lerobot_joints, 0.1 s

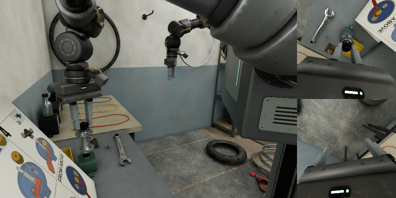R joints -19 125 14 117 -67 26 133, 396 -495 1008, 0 0 -100, 0 100 0, 110. L joints 116 20 -116 98 -70 21 142, 542 176 953, 0 0 -100, 40 92 0, 28. Torso joints 666. Camera 231 547 1146, 28 -92 -26, -96 -29 1
{"right_j1.pos": -18.6, "right_j2.pos": 125.3, "right_j3.pos": 14.2, "right_j4.pos": 117.0, "right_j5.pos": -66.9, "right_j6.pos": 25.8, "right_j7.pos": 132.6, "right_grip.pos": 100, "left_j1.pos": 115.5, "left_j2.pos": 20.4, "left_j3.pos": -116.2, "left_j4.pos": 98.0, "left_j5.pos": -70.1, "left_j6.pos": 21.2, "left_j7.pos": 142.1, "left_grip.pos": 25, "t1.pos": 666.2}

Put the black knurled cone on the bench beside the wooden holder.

{"right_j1.pos": -18.7, "right_j2.pos": 125.2, "right_j3.pos": 14.2, "right_j4.pos": 117.0, "right_j5.pos": -66.8, "right_j6.pos": 25.6, "right_j7.pos": 132.6, "right_grip.pos": 100, "left_j1.pos": 114.8, "left_j2.pos": 20.7, "left_j3.pos": -114.7, "left_j4.pos": 97.8, "left_j5.pos": -71.6, "left_j6.pos": 20.8, "left_j7.pos": 160.6, "left_grip.pos": 22, "t1.pos": 667.1}
